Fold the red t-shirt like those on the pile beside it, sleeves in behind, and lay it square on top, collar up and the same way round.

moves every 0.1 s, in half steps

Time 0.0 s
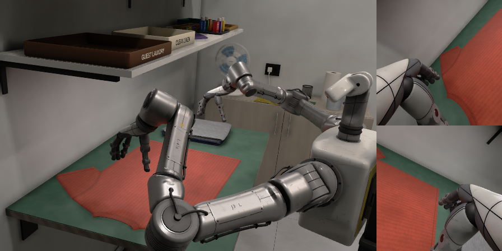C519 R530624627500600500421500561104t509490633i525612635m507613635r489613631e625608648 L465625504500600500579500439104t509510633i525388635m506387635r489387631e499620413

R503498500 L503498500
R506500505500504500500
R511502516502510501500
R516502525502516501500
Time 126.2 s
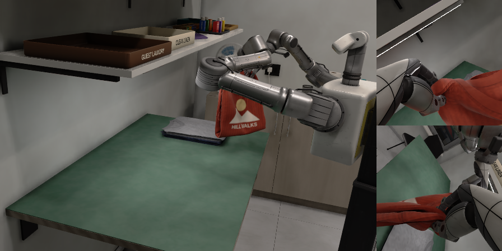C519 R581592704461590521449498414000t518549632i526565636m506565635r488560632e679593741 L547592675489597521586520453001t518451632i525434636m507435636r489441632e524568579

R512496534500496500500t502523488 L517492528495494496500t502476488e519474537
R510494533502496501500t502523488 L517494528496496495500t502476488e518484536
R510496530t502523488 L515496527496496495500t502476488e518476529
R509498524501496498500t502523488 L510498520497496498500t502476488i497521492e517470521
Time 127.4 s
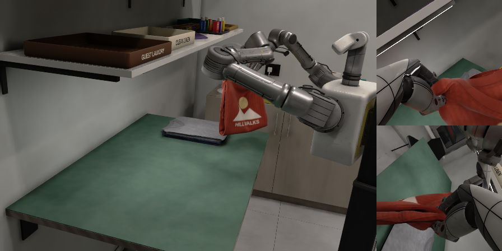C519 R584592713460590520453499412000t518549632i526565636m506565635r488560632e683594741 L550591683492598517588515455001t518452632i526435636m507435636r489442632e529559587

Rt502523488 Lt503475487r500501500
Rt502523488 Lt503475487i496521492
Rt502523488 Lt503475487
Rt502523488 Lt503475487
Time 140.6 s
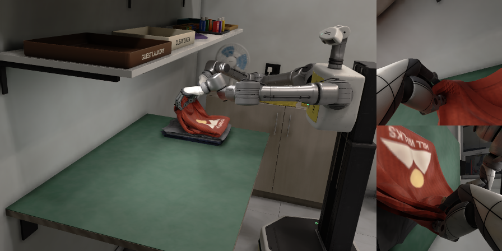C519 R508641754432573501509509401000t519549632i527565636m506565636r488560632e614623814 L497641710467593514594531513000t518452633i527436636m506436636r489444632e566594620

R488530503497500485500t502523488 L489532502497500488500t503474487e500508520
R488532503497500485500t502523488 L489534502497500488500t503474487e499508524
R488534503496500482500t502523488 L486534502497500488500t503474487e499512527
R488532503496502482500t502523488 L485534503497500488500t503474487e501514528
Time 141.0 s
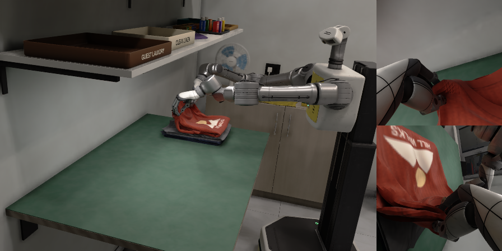C519 R505649755442582498509504401000t519549632i527565636m506565636r488560632e609624810 L494649711477597512597522512000t518452633i527436636m506436636r489444632e566596625

R488534503496500482500t502523488 L488536503495500486500t503474487e503516530
R486534502496500482500t502523488 L488534503497500485500t503474487e502514534
R486534502495500481500t502523488 L489534502498500486500t503474487e501516536
R489534502495500481500t502523488 L489534502497500488500t503474487e503516535
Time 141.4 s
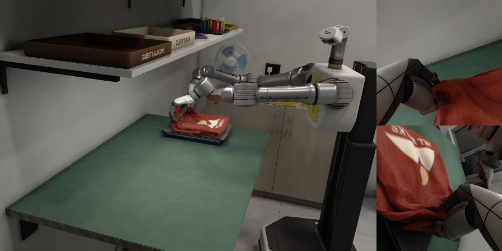C519 R502658756455589494510499400000t519549632i527565636m506565636r488560632e604623804 L491658711488599509599511511000t518452633i527436636m506436636r489444632e567598631

R489530502496500482500t502523488 L489532502497500488500t503474487
R490530503496502482500t502523488 L492530501497500488500t503474487
R492526501495500484500t502523488 L492528501497500488500t503474487
R492526501497500485500t502523488 L493526502496500489500t503474487
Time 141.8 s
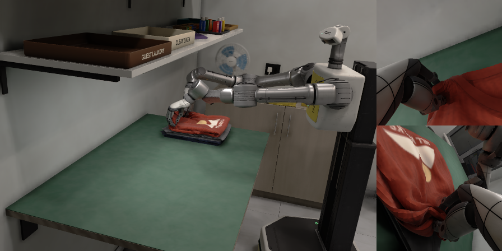C519 R500665756467594491509493401000t518549632i527565636m506565636r488560632e598622797 L488665712498600506599501511000t518452633i527436636m506436636r489444632e567601637

R492522501498500486500t502523488 L494524501497498490500t503474487
R494520501500500487500t502523488 L496522499497498490500t503474487
R497516500499500492500t502523488 L497520498t503474487
Rt502523488 Lt503474486
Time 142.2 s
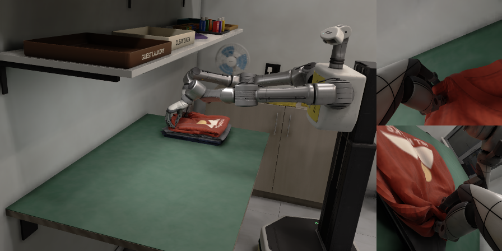C519 R499667756474596489509491401000t518549632i526565635m506565636r488560632e593620790 L488667712503600505599496511000t518451633i528436636m506437636r489445631e568603644

Rt502523488 Lt503474486
Rt502523488 Lt503474486
Rt502523488 Lt503474487
R498508499t502523488 L500510497t503474487
R498504499t502523488 L500504497t503474487
R500500500t502523488 L500502497t503474487
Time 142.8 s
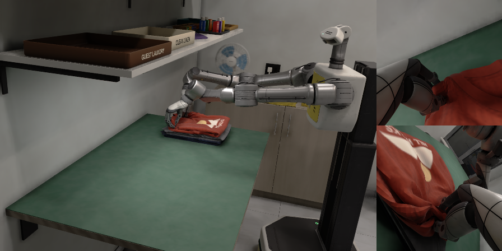C519 R499667756475596489509491401000t518549632i527565635m506565636r488560632e592620790 L488666713503600504599496512000t518452632i527436636m506437635r489445631e568603644

R500498500t502521490i496482493 L501498498t503474487r500499500
R502498501t501514494i496486495m500492497 L500498497t502481491i495517493m500509496r500498500
R502498504t500512495i497487496m500493497 L498500496500500500500t500495498i496509497m500505498r500495500
R501498506t500507497i498489497m500494498r500499499 L498502496t498509502i498501499m500500499r500492500
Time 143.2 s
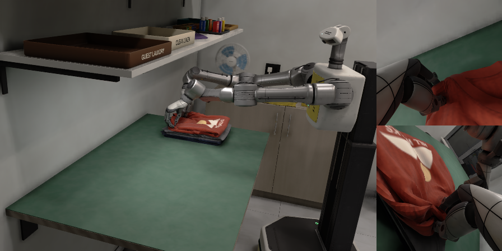C519 R499667757475596489509491401000t518548632i525565636m506564636r488560632e592619790 L487666713504600504599496511000t518453633i526436636m506437636r489443631e568602644

R501498506t499498500i499494498m500497498r500502499 L497502498i499503499m500502500r500494500
R502500504t498489502i499500499m500502499r500507499 L495502496t498512502i499499499m500498500r500491500
R504500505t498491502i499499499m500500499r500504500 L496500495i499500499m500499500r500495501
R504498505t498489502i499503500m500503501r500506500 L498500496t498510500i499495499m500494500r500492501
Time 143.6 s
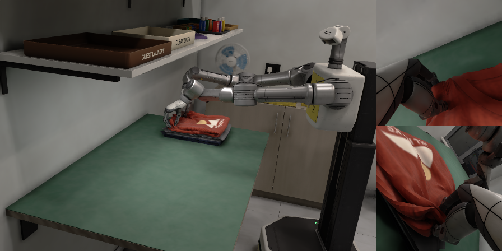C519 R498667758475596489509491401010t517539634i525565635m506565635r488565631e592619791 L486666712504600504599496511011t516464635i525436635m506437635r489434631e569602645

R502496504t499494501i500501500m500501501r500502500 L498500496t499506500i500498500m500496500r500496501
R502498504t499494500i500505500m500505500r500505500 L498500496t499507500i500496501m501493501r500494500
R503498502t500500499i500501500m500501500r500501500 L498500496t499506500i501497501m501494501r500495500
R503498502t500498500i500504500m500504500r500503500 L497498498t499509499i500494500m501491500
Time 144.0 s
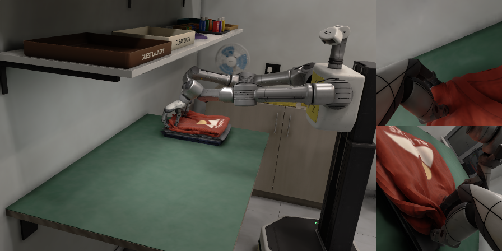C519 R498666760475596489509491401020t516532634i525569635m506568635r488569631e592619791 L484666712504600504599496512023t515470634i525432635m507430635r489428631e569602646

R502496504t500499500i500502500m500502500 L497498498t499505500i500497500m500496500r500501500
R502496504t499495500i500505499m500505500r500505500 L498498496t499507500i500495500m499497500r500499500
R503498502t500499500i500502500m500501500r500501500 L498498496t499506500i500495500m499499500r500497500
R503498502t499496500i500504500m500504500r500504500 L498498496t499509499i500492500m500495500r500493500
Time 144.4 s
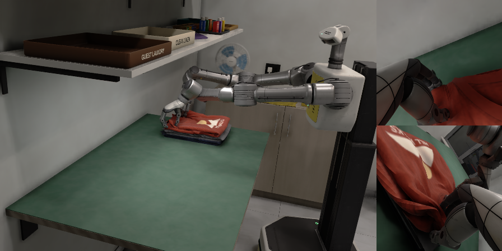C519 R498666761475596489509491401026t515530634i525574635m506571635r488572631e592618791 L483666712504600504599496512033t514476634i525428635m507425635r489427632e569603647

R502498504t500498500i500502500m500502500r500502500 L498498496t499505500i500497500m500498500r500497500
R502496504t499495500i500505500m500505500r500506500 L498498496t499506500i500495500m500495500r500495500
R503496502t500498500i500501500m500501500r500501500 L500498497t499504500m500496500r500496500
R503496502t499496500i500503500m500504500r500504500 L500498497t499506500i500494500m500494500r500494500
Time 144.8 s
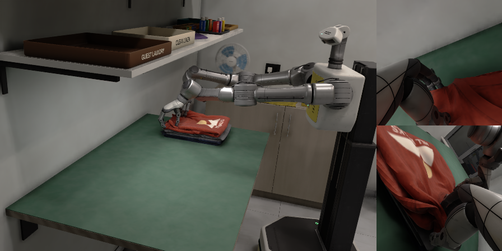C519 R498666762475596489509491401035t515526634i525579635m506575635r488576631e592618791 L482666712504600504599496512047t513484633i525420635m506420635r489420632e569603649

R503496502t500498500i500501500m500502500r500501500 L498498496t499503500i500497500m500497500r500497500
R503498502t499495500i500504499m500505500r500505500 L497498498t499505500i500495500m500495500r500495500
R502498504t500498500i500501499m500501500r500501500 L497498498t499503500i500497500m500497500r500497500
R502496504t499496500i500504500m500504500r500504500 L498496496t499505500i500494500m500494500r500494500
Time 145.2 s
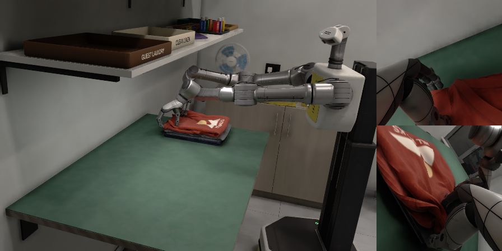C519 R498666764475596489509491401042t514522634i525582635m506579635r488580631e592617791 L480666712504600504599496511057t512488633i525415635m507415635r489414632e570603651

R503496502t500498500i500501500m500502500r500502500 L499496494t500502500i500498500m500498500r500498500
R505496504t499495500i499505500m500505500r500505500 L499498494t499504500i500495500m500495500r500495500
Rt499493500i499507500m500507500r500507500 L500498497t499504500i500496500m500496500r500496500
R504498501t498490500i499511500m500510500r500510500
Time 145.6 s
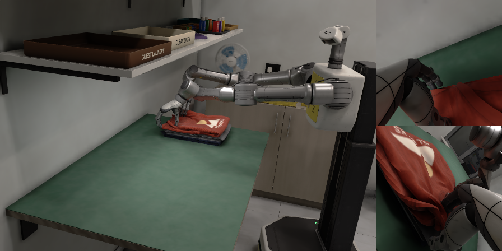C519 R498666765475596489509491401052t513518634i524587635m506584635r488584631e592617791 L479666712504600504599496512066t512492633i525410635m507410635r489409632e570603652

Ri500507500
Ri501501500 L504498495t500500501
Lt500499500
Lt500498500
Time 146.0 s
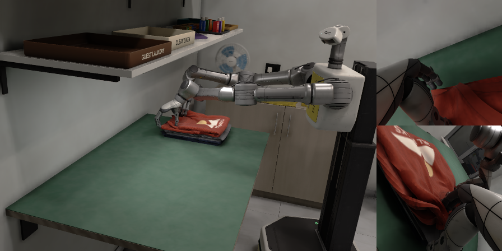C519 R498666765475596489509491401065t512510634i525592635m506591635r488592631e592617791 L479666712504600504599496512068t512493634i525409635m507409635r489408632e571603652

Lt500497500i500502500m500501500r500502500
L507498498t500492500i500505500m500503500r500506500
R505496496 L510498497t500489500i500506500m500504500r500507500
Lt500492500r500506500
Lt500496500i500504500m500503500r500505500
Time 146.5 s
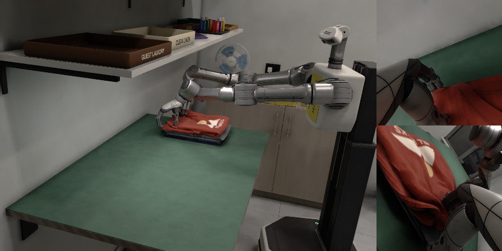C519 R498666765475596489509491401065t512510634i525592635m506591635r488592631e592617791 L480666712504600504599496512055t513484634i525414635m507412635r489415632e570603651

Li500503500m500504500r500505500
Lr500505500
Lm500503500r500504500
Li500501500r500503500
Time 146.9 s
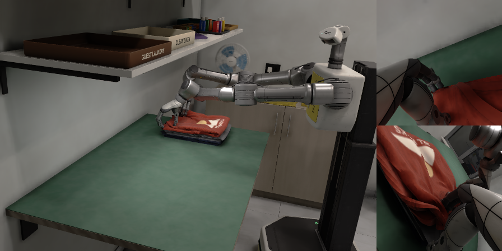C519 R498666765475596489509491401065t512510634i525592635m506591635r488592631e592617791 L480666712504600504599496512051t513484634i525417635m507416635r489420632e570603652

hold
R504494501 L502496497i500501500m500501500r500502500
R505492506 L502492497i500501500
R507490510 L501488498m500501500
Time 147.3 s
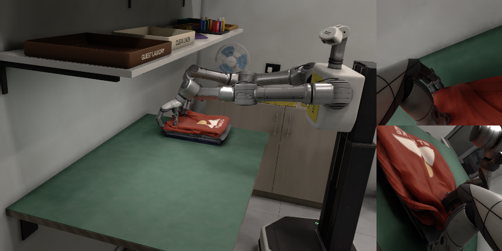C519 R498665766475596489509491401065t512510634i525592635m506591635r488592631e592617792 L479665712504600504599496512050t513483634i525418635m507417635r489423632e570603652

R509490512 L498486499i500501500m500501500
R510490513 L501482498t500499500r500501500
R510494513 L506472495m500501500
R509496512 L510464493i500501500e496476489
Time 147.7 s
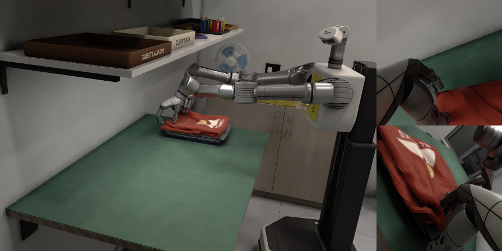C519 R500664769474596489509491401065t512510634i525592635m506591635r488592631e593617794 L479661712504600504599496512048t513483634i525419635m507418635r489424632e570601652

R510498510 L512462494t500501500i500496500m500496500r500490500
R512498511 L510464493t499504500i500492500m500493500r500488500
R510498513 L510464493t499507500i500490500m500490500r500487500
R510500513i500499501 L513468492500502500500r500492500
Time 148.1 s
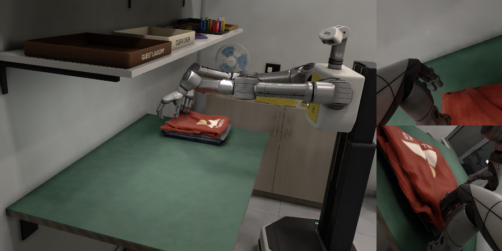C519 R501664772474596489509491401065t512510634i525592635m506591635r488592631e595617795 L481654711503600504599496511061t512487634i525410635m507410635r489411632e568595647

R510498513 L521476489500504503500
R509498512 L529484479499504504500m500499500
R510498510 L535486474498506506500
R511492508 L538486473497508508500
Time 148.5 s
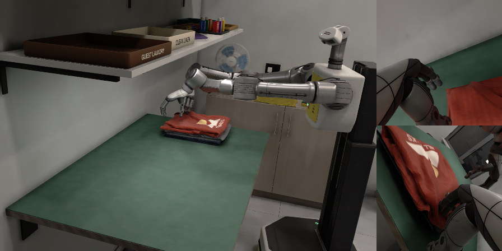C519 R502665775475596489509491401065t512510634i525592636m506591635r488592631e596617797 L487650707499600503600501507065t512490634i525409635m507408635r489408632e567592636

R512480507 L542486471497510508500
R515470507 L542484471497510508500
R515468507e504484511 L542484471497508508500e500486450
R514468505 L538486473498508506500
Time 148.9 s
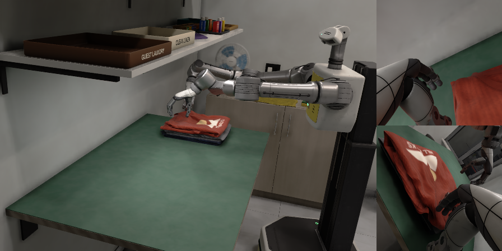C519 R505659777474596490509492401065t512510634i525591636m506591635r488592631e598616801 L495647702492600501600508500065t512490634i525409635m507408635r489408632e566589622

R514466505 L533488477499506504500
R513472502 L523492483499504504500
R507484500 L512494491
R503494500
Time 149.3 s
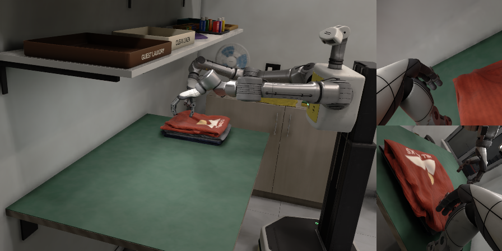C519 R506654778474596490509491401065t512510634i525591636m506591635r488592631e600614804 L499645699489599501599511498065t512490634i525409635m507408635r489408632e567588616

L501498498
hold
hold
hold
L500498497
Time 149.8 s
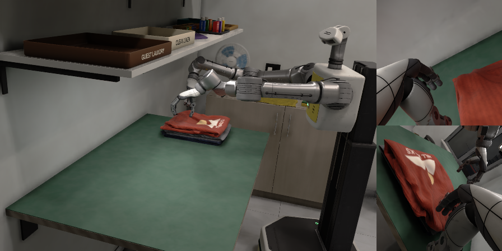C519 R506655778475596489509491401065t512510634i525591636m506591635r488592631e600614804 L499645699489599500599511498065t512490634i525409635m507408635r489408632e567588616

hold
L501498498
hold
hold
R510496493501508498500 L510498493500502500500
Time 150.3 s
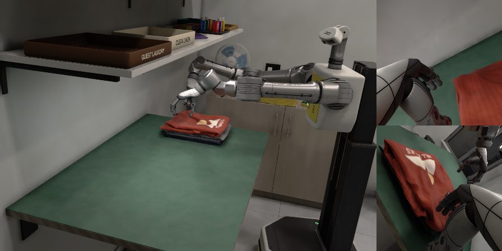C519 R506655778475596490508491401065t512510634i525591636m506591635r488592631e600614804 L498645699489599500599511498065t512490634i525409635m507408635r489408632e567588616

R519494492500514497500i500501500 L518498489r500499500
R524492491496516495500 L524496485500502500500
R524490488496516495500 L524496485500504500500
R524492485495518496500 L524496485500504500500
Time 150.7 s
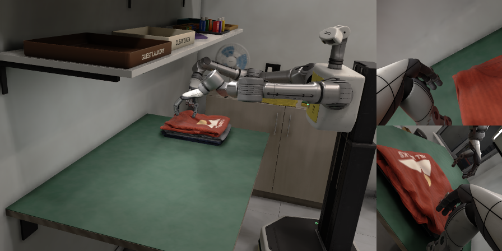C519 R511653776477597491495490401066t512510634i525592636m506592635r488592631e606616809 L503645696489599501599511495065t512490634i525409635m507408635r489408632e567588612

R524492488495518496500t500499500m500501500r500501500 L525496484502504501500t500501500i500499500
R527490488495518494500 L527494485e504494478
R530490487495520494500e526502522 L528494483500502500500
R530490487495522494500 L528492483499504502500
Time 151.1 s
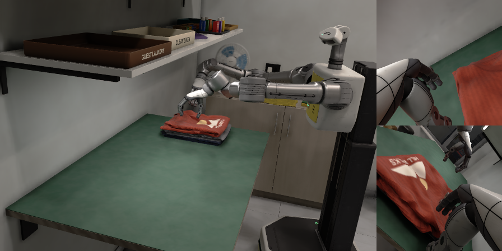C519 R517652774480598491479487403067t512509634i525592636m506592635r488593631e613618815 L509644694488599501599512493066t512491634i525408635m507408635r489408632e568586606

R528488486496522495500 L529492485499504502500m500499500r500499500
R529490485496524492500 L531492483500504500500
R529488485495524494500i500501500m500501500r501501500 L531490483500504500500i500499500
R531486486495524494500 L531488483500504500500
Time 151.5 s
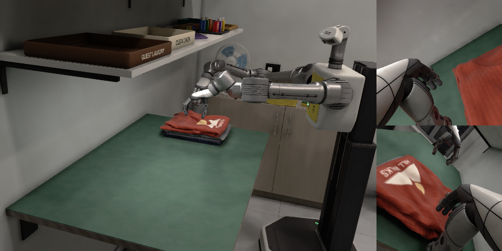C519 R523650771483598492461486409067t512509634i525592636m506593635r489593631e621618821 L515642690487599501599513490067t512491634i525407635m507407635r489407632e570585601

R531486486495524494500r500501500 L529488485500504500500
R532486484495524494500 L529488485500504500500
R532488484496526492500t500499499i500501499 L532486484500506500500t500501500m500499500r500499500
R532486484494526491500 L531486483500506500500
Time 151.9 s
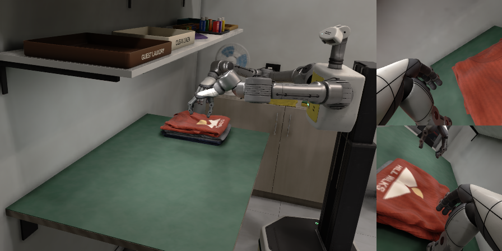C519 R530647769488599491443486419068t512509634i525593636m506593635r488594631e628617825 L521640687487599502598513486068t512491634i525407635m507407635r489406632e572584595

R532484484494526491500t500499500 L529486485500504500500
R531484483496526495500 L530484487500504500500e507486480
R532486484499526494500 L530484487500504500500
R533484483499526494500 L530484487500504497500
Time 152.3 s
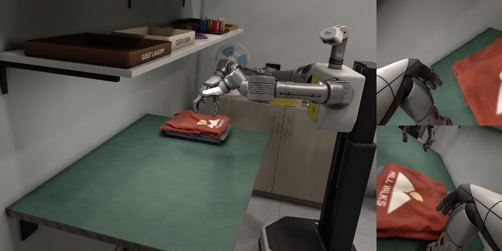C519 R536644766491599492427487432069t512508634i525594635m506593635r488594631e633615829 L528637685487599502598514483068t512491634i525407635m507407635r489406632e574582591

R532482481502526494500 L530482487498504496500
R531482483502524494500 L528480486498504496500
R531482483502524494500 L525480487500506497500
R531482483502526494500 L526478489501506496500
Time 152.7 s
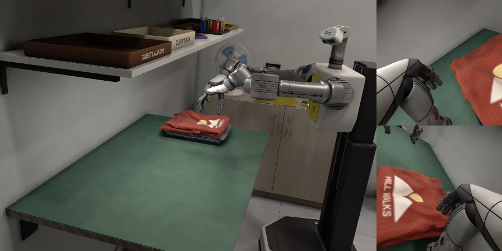C519 R543641762494600494415492448069t512508634i525594635m506593635r488594631e636614830 L533633682489599502597511479068t512491634i525407635m507407635r489406632e576579587

R529482482502526494500 L526476489501504496500
R528480483502524494500 L526474489498504496500
R528480483504522495500 L524474488498504496500
R528482483502522497500 L526474489500504497500e510476490
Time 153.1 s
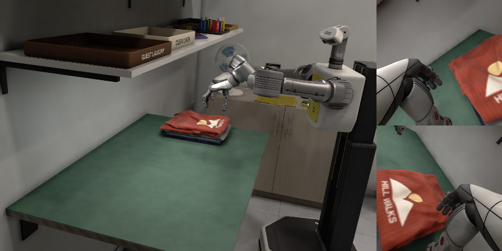C519 R549637759496600497407495464069t512508634i525594635m506593635r488594631e635612830 L539628680492600502597508476068t512491634i525407635m507407635r489406632e578574584

R528482483501522496500 L524474491500504497500
R527482485502522494500 L522474491500504497500
R524482485502520494500 L520474490500504497500
R522482484502520494500 L519474492500504497500
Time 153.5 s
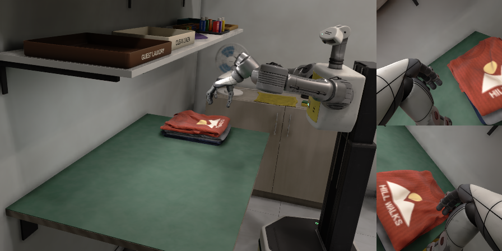C519 R554633756500600498402499480069t512508634i525594635m506593635r488594631e633611830 L543622679494600502596506473068t512491634i525407635m507407635r489406632e580570581

R522482487504520495500 L519474492500502497500
R522484487502518497500 L518476493500502497500
R520484487502516497500 L518476493500504497500
R518484489502514497500 L516478495
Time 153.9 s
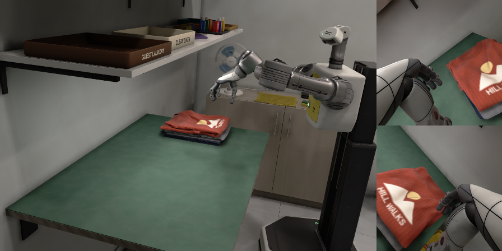C519 R559630754502600500400502494069t512508634i525594635m506593635r488594631e628609828 L547617678496600502596505471068t512491634i525407635m507407635r489406632e582566579

R516486489502514497500 L514482495498502499500
R509492494 L508488496
R504496498 L504494498
hold
hold
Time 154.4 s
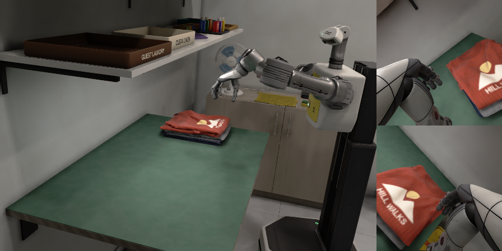C519 R560629753503600501400503499069t512508634i525594635m506593635r488594631e626607827 L548615677496600501595504470068t512491634i525407635m507407635r489406632e583564579

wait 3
R501500498 L501500498
hold
hold
L503498500
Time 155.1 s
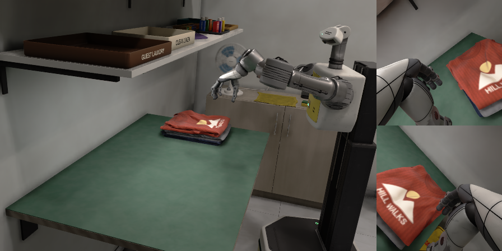C519 R560629753503600501400503499069t512508634i525594635m506593635r488594631e626608827 L548615677496600501595504470068t512491634i525407635m507407635r489406632e583564579

hold
hold
hold
hold
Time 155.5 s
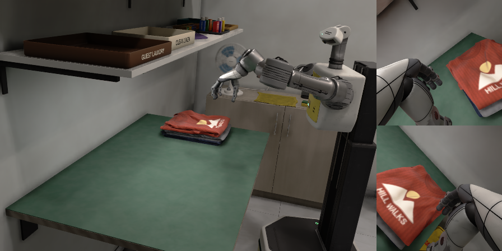C519 R560629753503600501400503499069t512508634i525594635m506593635r488594631e626608827 L548615677496600501595504470068t512491634i525407635m507407635r489406632e583564579

hold
hold
hold
hold
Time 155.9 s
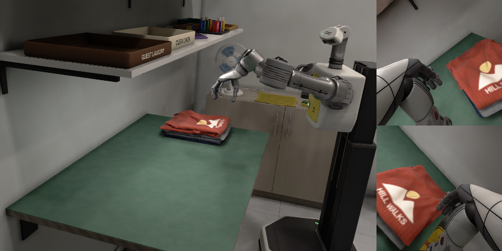C519 R560629753503600501400503499069t512508634i525594635m506593635r488594631e626608827 L548615677496600501595504470068t512491634i525407635m507407635r489406632e583564579

done
